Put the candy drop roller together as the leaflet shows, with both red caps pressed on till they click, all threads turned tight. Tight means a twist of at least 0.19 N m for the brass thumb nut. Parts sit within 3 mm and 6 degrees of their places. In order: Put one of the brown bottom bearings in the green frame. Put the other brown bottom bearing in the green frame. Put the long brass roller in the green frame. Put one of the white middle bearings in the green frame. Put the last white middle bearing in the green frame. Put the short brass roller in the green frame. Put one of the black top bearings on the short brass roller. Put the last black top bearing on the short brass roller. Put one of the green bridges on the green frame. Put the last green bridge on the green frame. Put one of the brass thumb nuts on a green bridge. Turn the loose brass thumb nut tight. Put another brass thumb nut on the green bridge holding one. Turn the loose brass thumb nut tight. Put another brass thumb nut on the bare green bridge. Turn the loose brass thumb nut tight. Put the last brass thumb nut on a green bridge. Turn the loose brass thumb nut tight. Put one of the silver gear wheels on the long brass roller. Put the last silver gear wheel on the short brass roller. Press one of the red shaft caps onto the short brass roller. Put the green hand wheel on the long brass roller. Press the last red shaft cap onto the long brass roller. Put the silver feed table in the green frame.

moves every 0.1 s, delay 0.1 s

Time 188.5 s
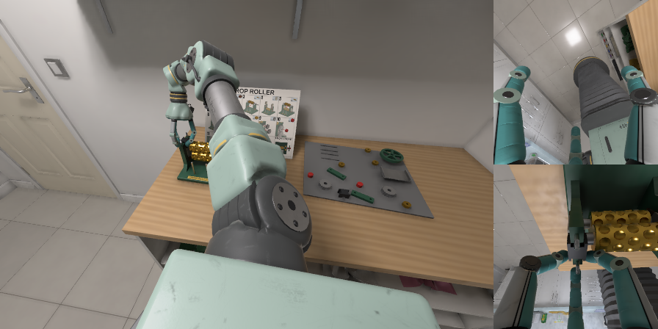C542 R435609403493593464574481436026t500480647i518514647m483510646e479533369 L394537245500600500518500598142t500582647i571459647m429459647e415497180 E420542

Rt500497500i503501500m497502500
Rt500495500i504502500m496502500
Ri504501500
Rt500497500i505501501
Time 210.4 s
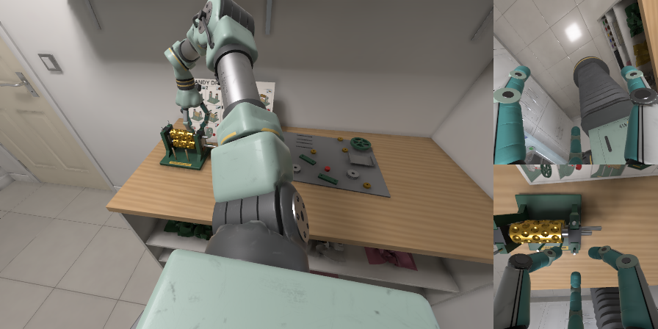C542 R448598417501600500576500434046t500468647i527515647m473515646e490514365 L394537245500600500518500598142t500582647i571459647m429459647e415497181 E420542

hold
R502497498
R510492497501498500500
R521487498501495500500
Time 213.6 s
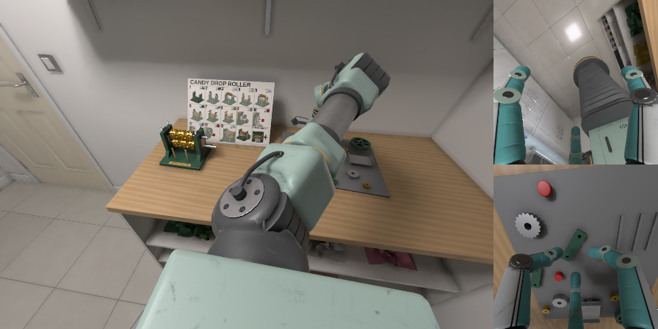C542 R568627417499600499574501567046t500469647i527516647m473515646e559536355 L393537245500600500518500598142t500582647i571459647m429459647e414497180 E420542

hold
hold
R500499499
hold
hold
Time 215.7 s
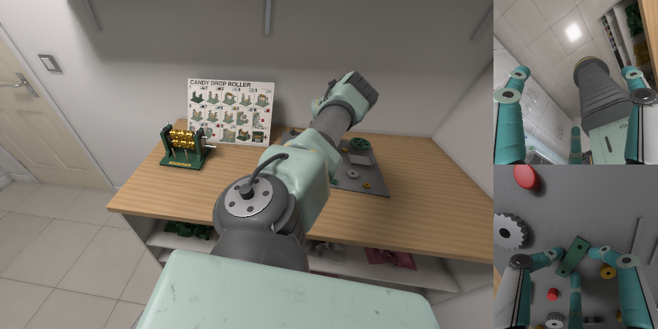C542 R569640418500600500573500568046t500469646i527516646m473515646e558545358 L393537245500600500518500598142t500582647i571459647m429459647e414497181 E420542

Rt500511500i490494500m509495500
hold
Rt500511500i489493500m509494501
Rt500501499i495497498m501499499
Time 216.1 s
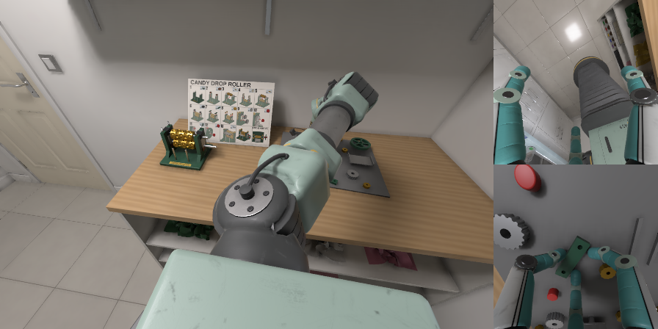C542 R569640418500600501573500568035t500476647i525515647m479512646e558546358 L393537246500600500518500598142t500582647i571459647m429459647e415497181 E420542

Rt500503497i492495496m504497497
Rt500505496i489494494m505496495
Ri490494496m505496497
Rt500506499m505494498
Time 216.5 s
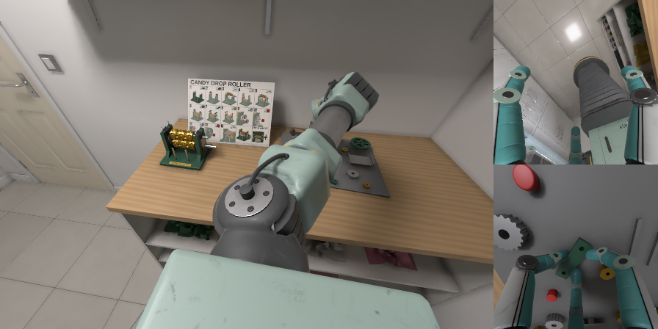C542 R569640418499600501573500568028t500478645i520513645m483512645e558546357 L393537246500600500518500598142t500582647i571459647m429459647e415497181 E420542

Rt500506499i499495500
hold
Rm503493498
hold
R502499498
R502495497i499494499m502492497
R502490497
R502482498
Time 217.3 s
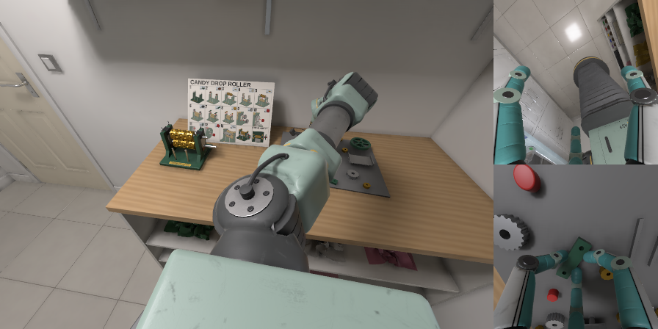C542 R569640418500600500573501568026t500478646i517512645m484511645e558546358 L393537246500600500518500598142t500582647i571459647m429459647e415497181 E420542

R501473498t500508497i501496499m502493498
R500464498
R500460498
R500462499
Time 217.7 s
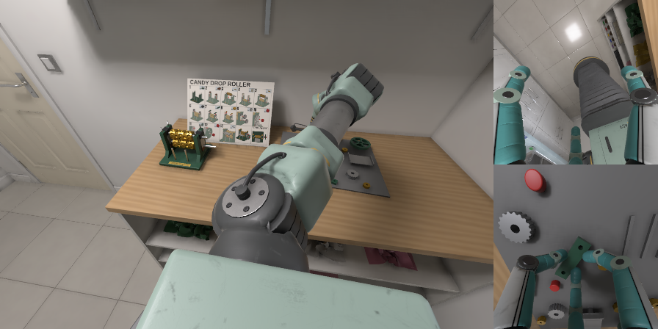C542 R569632417500600500573500568026t500477647i518511645m484510645e558538356 L393537245500600500518500598142t500582647i571459647m429459647e414497180 E420542

R500471499i501496500m501493498
hold
hold
hold
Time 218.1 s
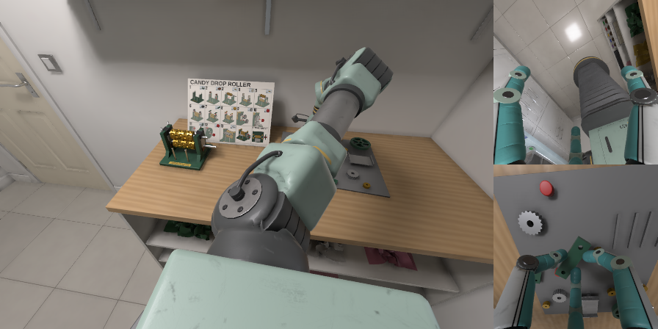C542 R569623418500600500573500568026t500477647i518511645m483510645e558533355 L393537245500600500518500598142t500582647i571459647m429459647e414497181 E420542

hold
hold
hold
B506500500
B516500500
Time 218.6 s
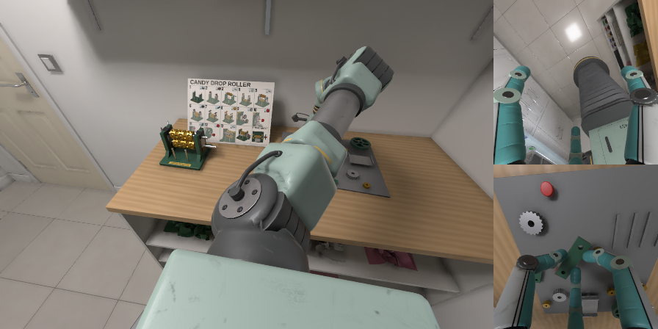C542 R569623418500600500573500568026t500477647i518511645m483509645e558533355 L393537245500600500518500598142t500582647i571459647m429459647e414497180 E420542

B528501500
B539501500
B549501500
B556501500
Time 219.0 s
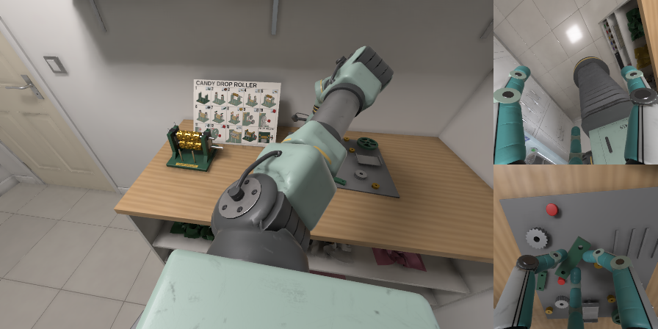C542 R567623418499600500573500568026t500477647i518511645m483509645e559533355 L392537245500600500517500598142t500582647i571459647m429459647e415497180 E420542

B559501499
B560501499
B559501500
B555501500
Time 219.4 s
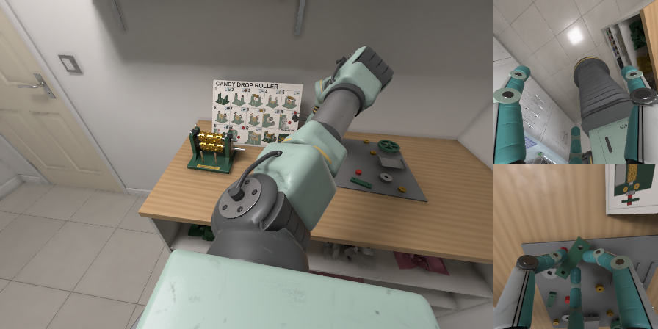C542 R569623418500600500573500568026t500477647i518511645m483509645e562533354 L393537245501600500518500598142t500582647i571459647m429459647e418497180 E420542

B549501500
B540501500
B529501500
B517500500
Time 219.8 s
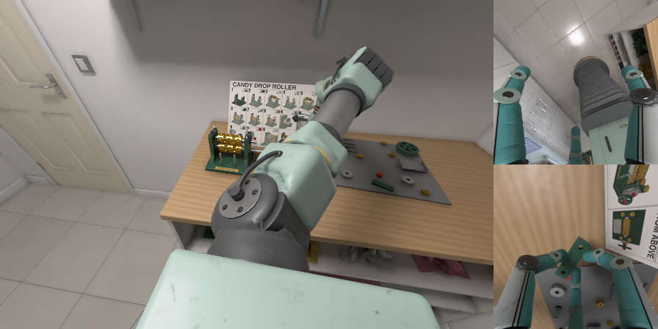C542 R570623417500600500573500568026t500477647i518511645m483509645e562533354 L394537245501600500518500598142t500582647i571459647m429459647e418497180 E420542

hold
Rt500509496i501495500m501494499
hold
hold
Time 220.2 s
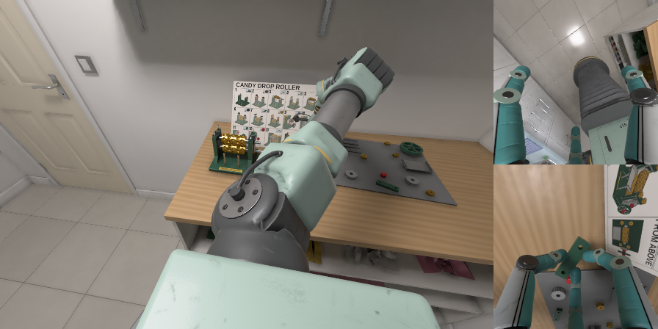C542 R569623417500600500573500568026t500477647i518511645m483510645e559534354 L394537245500600500518500598142t500582647i571459647m429459647e415497180 E420542

hold
hold
hold
hold
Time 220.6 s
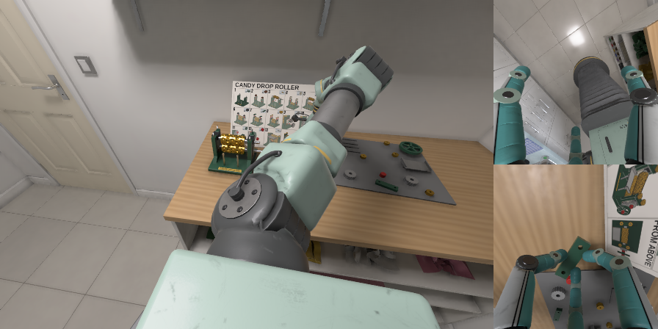C542 R568623418500600500573500568026t500476646i518510646m483510645e559533355 L393537245501600500517500598142t500582647i571459647m429459647e415497181 E420542

hold
hold
hold
hold
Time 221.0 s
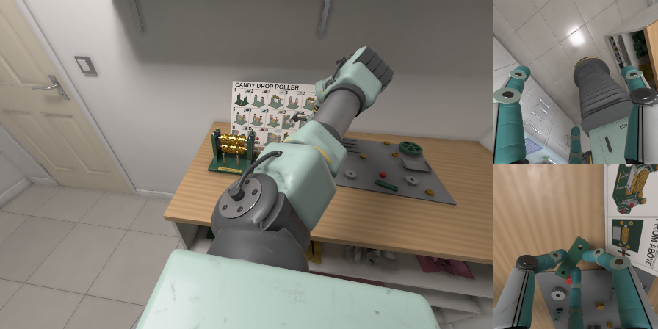C542 R569623418500600500573500568026t500476646i518510646m483510645e558533355 L393537245500600500518500598142t500582647i571459647m429459647e414497180 E420542

R500485499
R499472499
R491454499500502500500
R480446499500504501500
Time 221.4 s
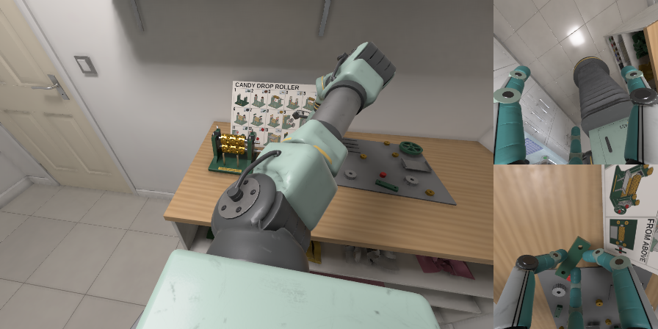C542 R568619418500600500573500568026t500476646i518510646m483510645e558531354 L393537245500600500518500598142t500582647i571459647m429459647e414497180 E420542

R461450499501510501500
R446461500501515502500
R434473501501518502500
R430481502500519502500 L501499499
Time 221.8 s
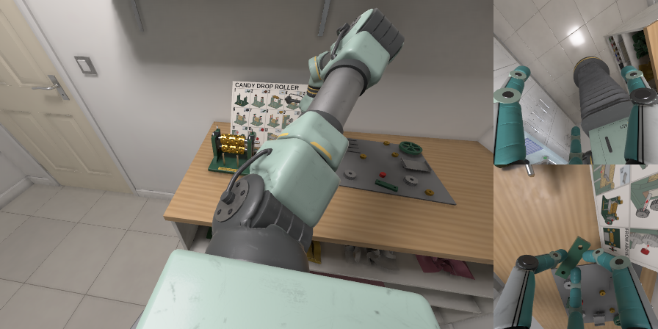C542 R553603418499600501582500557026t500477646i518510646m483510645e552517353 L393537245500600500518500598142t500582647i571459647m429459647e414497181 E420542

R428484502500519502500
R428486501500520503500
R428485501501520503500
R428485501501520503500
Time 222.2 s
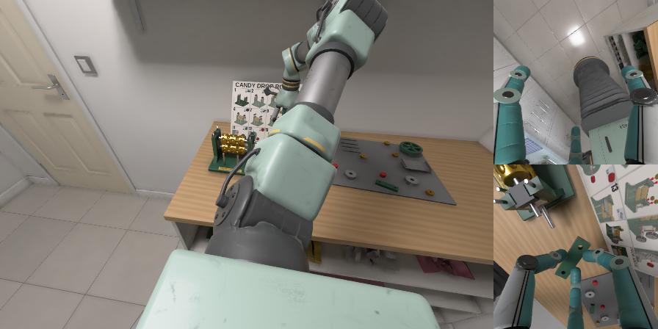C542 R530599419497600501592502538026t500477646i518510646m483510645e542510354 L393537245500600500518500598142t500582647i571459647m429459647e415497180 E420542

R428485501500519503500
R428486501500519503500
R428486501500519503500
R428486501500519503500
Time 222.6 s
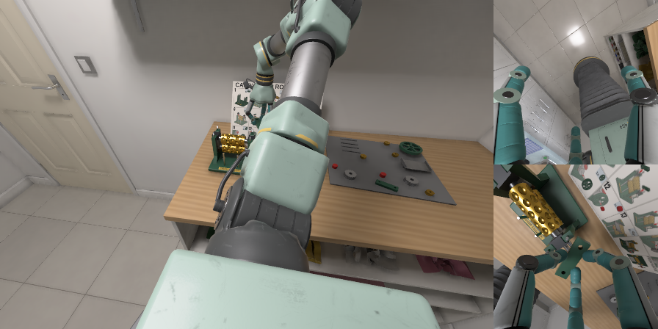C542 R509595420496600502598504520026t500477646i518510646m483510645e534507357 L393537245500600500518500598142t500582647i571459647m429459647e415497180 E420542

R429485501500519503500
R429486501500519503500
R430492501500520503500
R434502501500519503500
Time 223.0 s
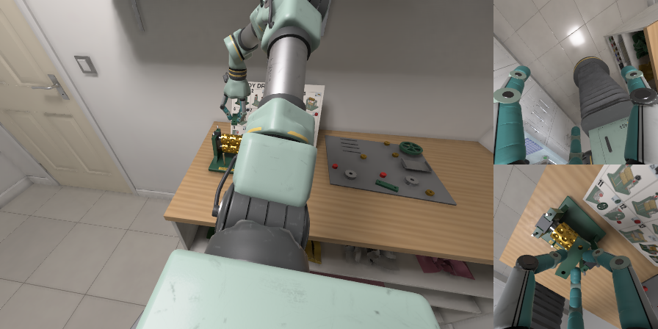C542 R486591421494600503600506499026t500477646i518510646m483510645e521505359 L394537245500600500518500598142t500582647i571459647m429459647e415497180 E420542

R451515500500514502500
R470523500
R488520499
hold
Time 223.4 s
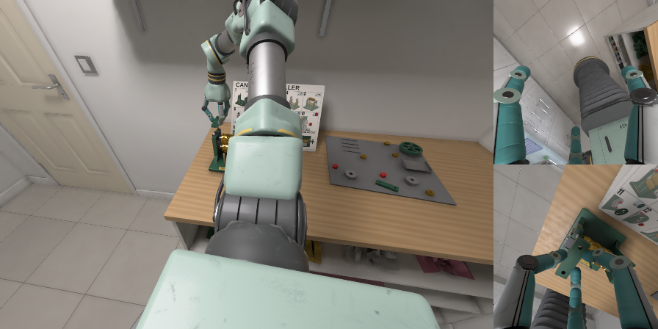C542 R471596421493600504598507484026t500476646i518510646m483510645e510508363 L394537245500600500517500598142t500582647i571459647m429459647e415497180 E420542

hold
hold
R501497498500500501500
hold
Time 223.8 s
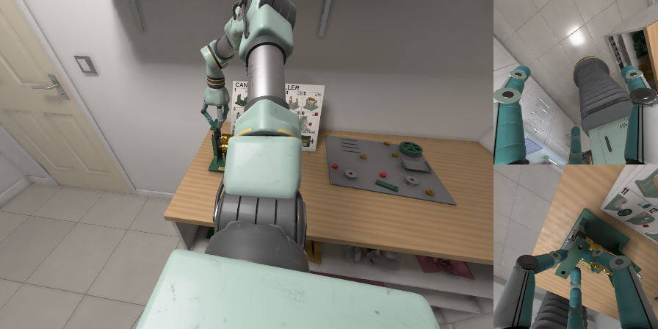C542 R470598421493600504598508484026t500477646i518510646m483510645e509510363 L394537245500600500518500598142t500582647i571459647m429459647e415497180 E420542

hold
hold
hold
hold
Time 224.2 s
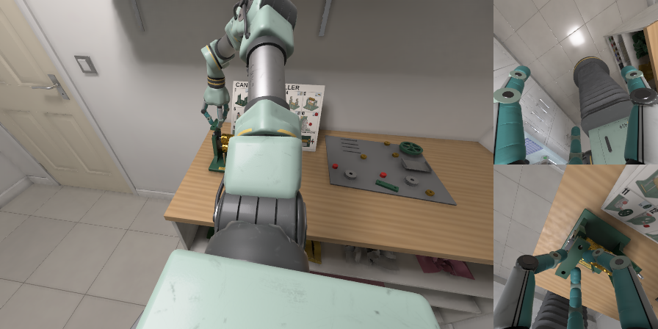C542 R470598421492600504598509484026t500477646i518510646m483510645e509510364 L394537245500600500518500598142t500582647i571459647m429459647e415497180 E420542

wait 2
R499503500500500496500
R497508501500501493500
R497509501
R498505500500500496500
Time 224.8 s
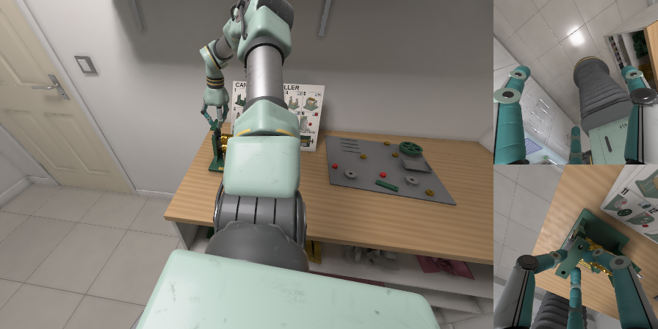C542 R469599422495600504599506484026t500477646i518510646m483510645e507511364 L394537245500600500518500598142t500582647i571459647m429459647e415497180 E420542

hold
R502498498
hold
hold
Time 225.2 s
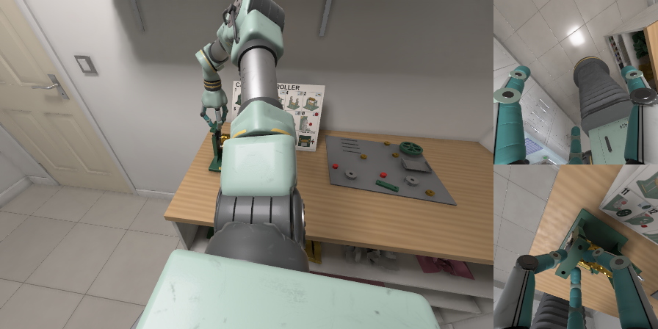C542 R469601422499600503599502484026t500477646i518510646m483510645e504512365 L394537245500600500518500598142t500582647i571459647m429459647e415497180 E420542

hold
hold
R501498498500501501500
R501499498
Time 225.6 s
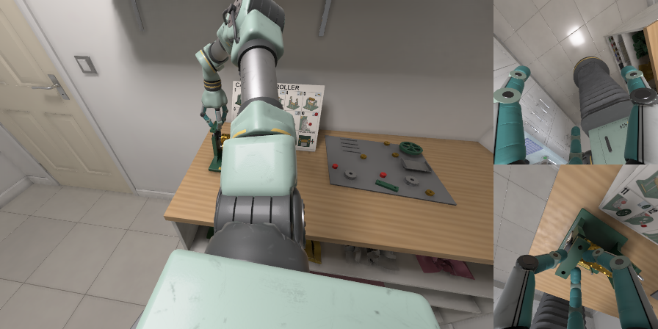C542 R469601422499600504599502484026t500477646i518510646m483510645e504512365 L394537245500600500518500598142t500582647i571459647m429459647e415497180 E420542

R502501497500501502500
R502503498
R501505498
R501505499500500500500
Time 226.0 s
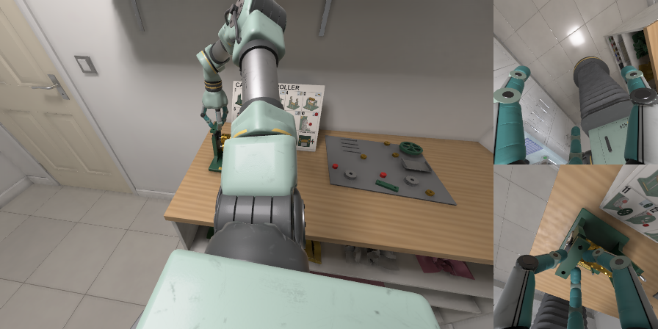C542 R469602422497600503598503483026t500477646i518510646m483510645e505512365 L394537245500600500518500598142t500582647i571459647m429459647e415497180 E420542

R500503498
hold
hold
hold
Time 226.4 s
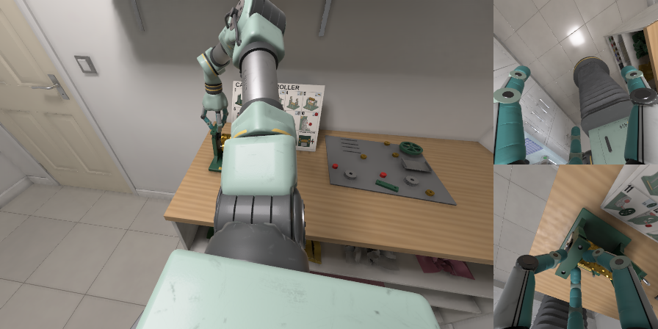C542 R469604422497600503598503483026t500476646i518510646m483510645e505513365 L394537245500600500518500598142t500582647i571459647m429459647e415497180 E420542

hold
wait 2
R501501499
R501505499
R501508498
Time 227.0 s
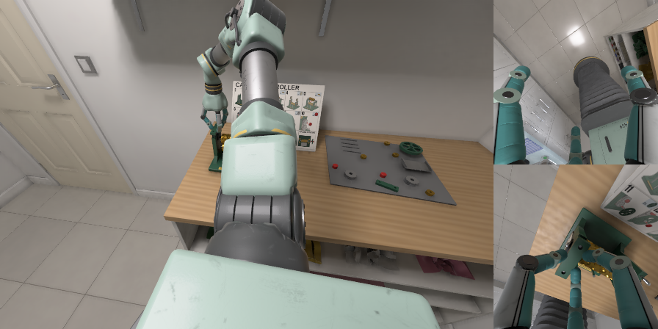C542 R469604422497600503598503483026t500476646i518510646m483510645e505513365 L394537245500600500518500598142t500582647i571459647m429459647e415497180 E420542

R501509498
hold
hold
hold
